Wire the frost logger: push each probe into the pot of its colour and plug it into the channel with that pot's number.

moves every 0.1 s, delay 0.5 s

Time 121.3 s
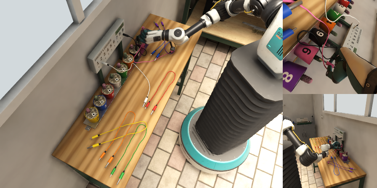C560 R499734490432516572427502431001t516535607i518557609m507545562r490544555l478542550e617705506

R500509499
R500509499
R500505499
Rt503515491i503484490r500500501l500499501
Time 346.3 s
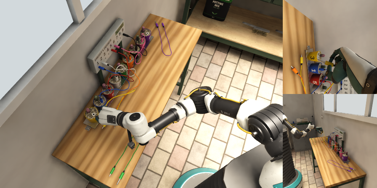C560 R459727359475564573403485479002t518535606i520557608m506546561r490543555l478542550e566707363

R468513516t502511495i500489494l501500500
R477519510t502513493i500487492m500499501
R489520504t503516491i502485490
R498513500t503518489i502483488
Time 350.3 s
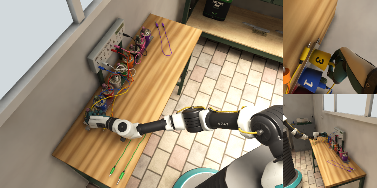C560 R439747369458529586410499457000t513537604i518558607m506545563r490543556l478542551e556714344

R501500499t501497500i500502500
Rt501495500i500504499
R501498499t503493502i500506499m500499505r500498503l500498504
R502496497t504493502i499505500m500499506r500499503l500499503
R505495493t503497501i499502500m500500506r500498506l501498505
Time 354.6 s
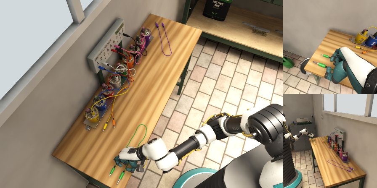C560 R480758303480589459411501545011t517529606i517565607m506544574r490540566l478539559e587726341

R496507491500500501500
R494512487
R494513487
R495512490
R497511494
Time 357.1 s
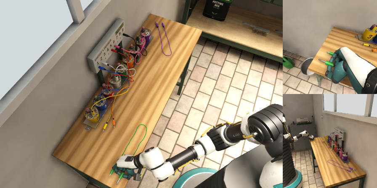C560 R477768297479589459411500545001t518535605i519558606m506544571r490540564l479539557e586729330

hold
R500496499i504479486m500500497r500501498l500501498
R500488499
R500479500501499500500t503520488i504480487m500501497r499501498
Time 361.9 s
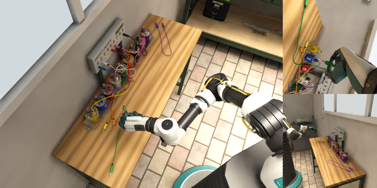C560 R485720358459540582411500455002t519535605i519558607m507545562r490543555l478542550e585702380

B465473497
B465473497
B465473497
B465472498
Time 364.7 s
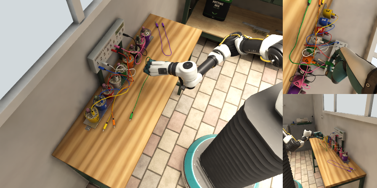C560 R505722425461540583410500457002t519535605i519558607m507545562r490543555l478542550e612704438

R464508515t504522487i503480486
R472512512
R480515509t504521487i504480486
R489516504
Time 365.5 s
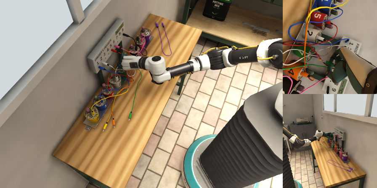C560 R474729438461538584410502457001t518536605i519557607m507545563r490543555l478542551e593711421

Rt500511495
hold
Rm500500501r500500501l501500501
R502497500
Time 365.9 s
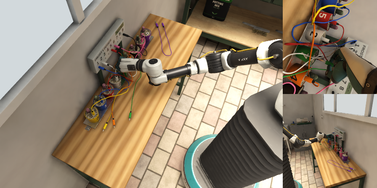C560 R473734439461538584410502457001t519535605i518558608m507545562r490543555l478542550e592712418

hold
hold
hold
R501503499
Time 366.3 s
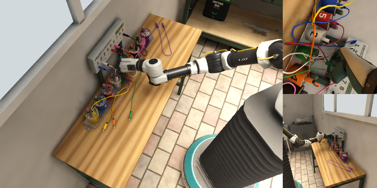C560 R473734439461538584410502457001t518535606i518558608m507545562r489544555l477542550e592712418

R501508499
R500510499
R500508499
R501508499
R501508499
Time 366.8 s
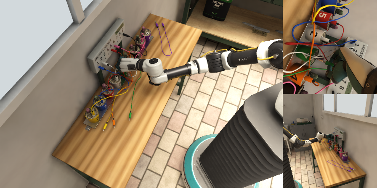C560 R473734439461538584410502457002t518535606i518558608m507545562r489544556l478542551e592712419

R501509499t502512494i503487493
R501508500t502515492i503485491
R501505500t502517490i504483489
Rt502519489i504481488
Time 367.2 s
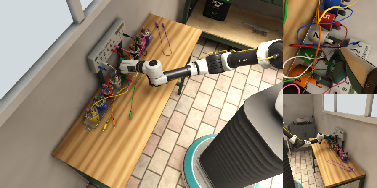C560 R473738439461538584410502457002t517535606i518558608m507545562r489544556l478542551e592713417

Rt503521487i504479486
Rt504523485i505478484
R501502500t505525483i506476481
R502505500t505527481i506474479
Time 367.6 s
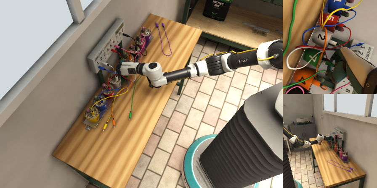C560 R473741439460538584410501457001t517535606i518558608m507545562r489544556l478542551e592714416

R502507499t505527480
R501509500
R501509499t505527480i507473478
R502511499
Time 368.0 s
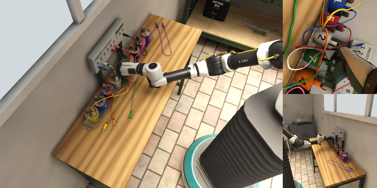C560 R473741439460538584410501457001t517536606i519558608m507545562r489544556l478542551e592714416

R501513500
R501515500
R501516500
R501515500
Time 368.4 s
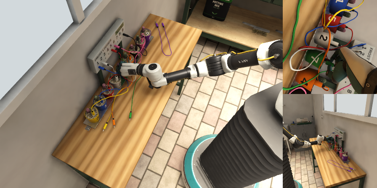C560 R473743439460537584410501457000t517536605i518558608m507545562r489544556l478542551e592714415

R501515500
R501515500
hold
R501515500500501498500
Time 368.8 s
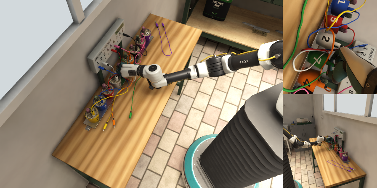C560 R473746439460537584410501457000t516536606i518558608m507545562r489544556l478542551e591714414

hold
hold
R501507500500500499500i507473479r500499500
R502500500t505520487i504480485m500499503r500498502l500499501
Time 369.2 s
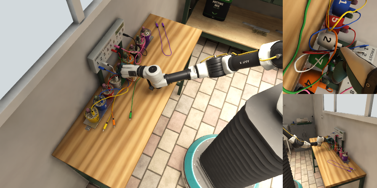C560 R473747439460537584410500457000t516537605i518558608m507545562r489544556l478542551e590714413

R502499499t503506497i501494495m500499506r500499503l501498505
R502499499501500500500t502494501i500506500m500498508r500498508
R502500499t502492501i499508500m500500506r500499505
R501499499t502492502i499508501m500501504l500500502
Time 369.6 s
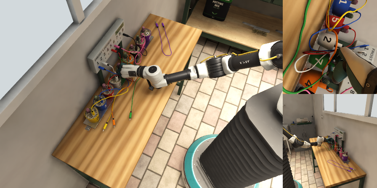C560 R473747439460537584410500457000t515537605i518558608m507545562r489544556l478542551e591714413

R501492498t500496501m500500504r500500502l500500502
R502486497i500503500
R503482495t500501500i500502500r500500502l500500502
R504480491500501500500i500501500r500500502
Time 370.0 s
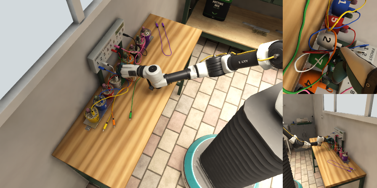C560 R473747439459538583410500456004t517533606i518561607m507543569r490541562l478540555e592714415

R507478484497501500500
R512478477493502499500i500499500r500499501l501499501
R516482471486504497500i500498500
R518488466480505496500i500498500
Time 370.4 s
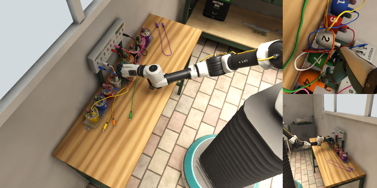C560 R474744439459537583410500456013t518528607i517567608m507543574r490541564l478540558e593714416

R519493464476506495500i500498500
R518496465475507495500
R515498466474507495500
R513501468473506495500
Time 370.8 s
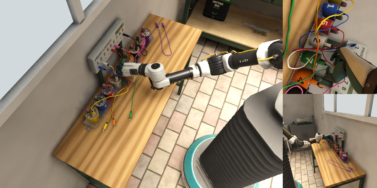C560 R478735430463547580409497459012t518529607i517567608m507543574r490540566l478539559e595715417

R511503469473506495500
R509506471473507495500
R506509472473507495500
R503512474474507495500
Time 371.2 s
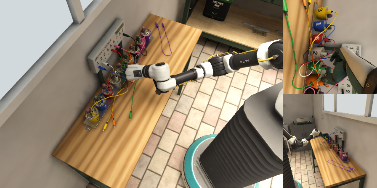C560 R485735416472572564405491469011t518529607i517565608m507543574r490540566l479539559e596716416

R500515476474506495500
R498519477474506495500
R496521478474507495500
R494523479473507495500
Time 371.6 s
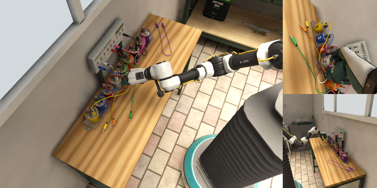C560 R490738402483593533402488482011t518529607i517565608m507543574r490540566l479539559e595715416

R493523481475506496500
R494521484478505497500
R495517487483504498500
R496512491488503498500
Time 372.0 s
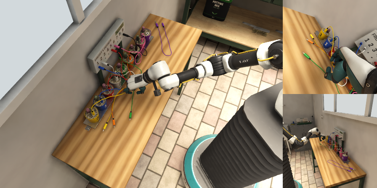C560 R490746391492600497400492496011t518529607i517565608m507543574r490540566l479539559e594715415

R498506494494502499500
hold
hold
hold
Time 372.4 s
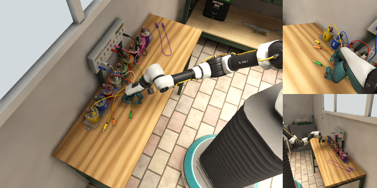C560 R487757382496592461400499506011t518529607i517565608m507543574r490540566l479539559e593715413

R501504494
R500510487
R499513485
R499513487
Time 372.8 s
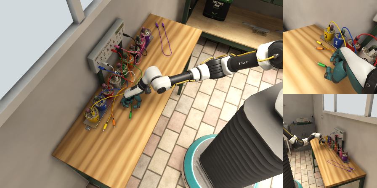C560 R486758380497590456400500508011t518529607i517565608m507543574r490540566l479539559e592716412

R500512490
R500510494
R501508497500501500500
R501506499
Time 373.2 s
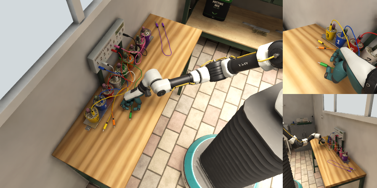C560 R485762376497590456400500508011t518529607i517565608m507543574r490540566l479539559e592718407

R501504499
Rt499500500
hold
hold
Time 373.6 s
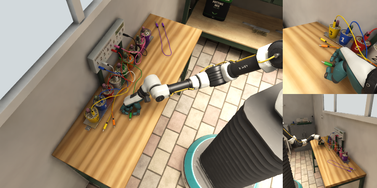C560 R485767373496590456400500509011t518529607i517565608m507543574r490540566l479539559e591719403

Rt499505500i500495500
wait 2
Ri500495500
Rt499502500
R502501500t499498500i500495500
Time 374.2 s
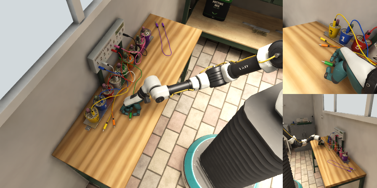C560 R485768373496590456400500509011t518529606i518565608m507543574r490540566l479539559e591719402

Rt500501499i501497499
Rt501510495i502491494m500500498r500501498l500500498
Rt502518491i503485490m500500497r500500497l501500497
Rt502521489i504482488m500500497r500500497
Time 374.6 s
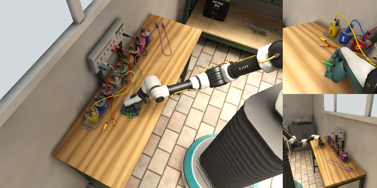C560 R485768373496590456400500509003t518533606i518559608m507543574r490540566l479539559e591719402

Rm500500497r500500497l501501497
Rt502520488m500500497r500500497
Rm500500497r500500497l500500498
Rm500500497r500500497l500500498
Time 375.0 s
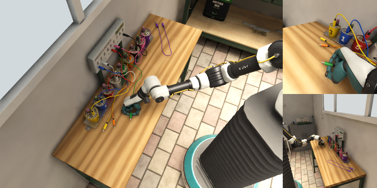C560 R485768373496590456400500509000t518535605i519556606m507543572r490540564l479539558e591719402

hold
R501496499m500500497r500501497l500501498
R501487500
R501478501500501500500t502517489i504483488m500500497r500501498l500501498
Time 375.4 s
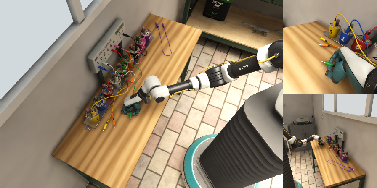C560 R485768373496590456400500509000t518535606i519556607m507544569r490540561l479540555e591719402

R502474503500503500500t501513493i503486492m500501497r500501498
R504473509499507499500t500509496i502490495l500501498
R505473516498513498500t500508496i502491495r500501499
R506473524497519496500r499502499l500501500
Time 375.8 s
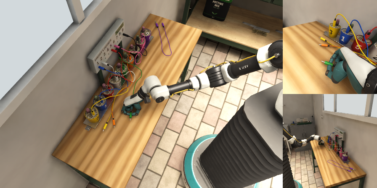C560 R485767373496590456400500509000t518536606i519556607m507544566r490541558l478540553e592719403

R507472528497524496500m500501500
R507470532497526495500t501510495i501490494
R507470532496527495500t502512493i502488492
R507470532496527495500t502514492i503486491
